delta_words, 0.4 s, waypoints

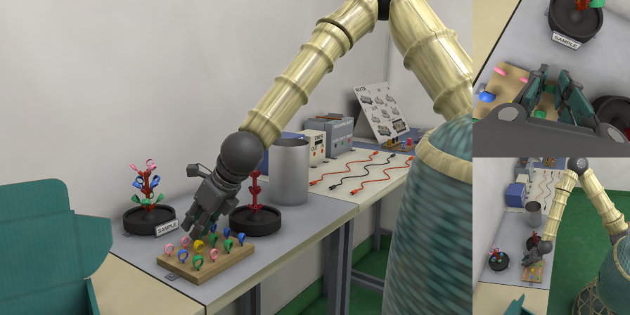R -99 384 847, -46 82 33, 58 0 81, 22. Camera 1261, -1 26 97, 100 2 0

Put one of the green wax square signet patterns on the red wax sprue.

R right 4 up 41 away 11 tipnear 2 ccw 4 tipright 3 close 2
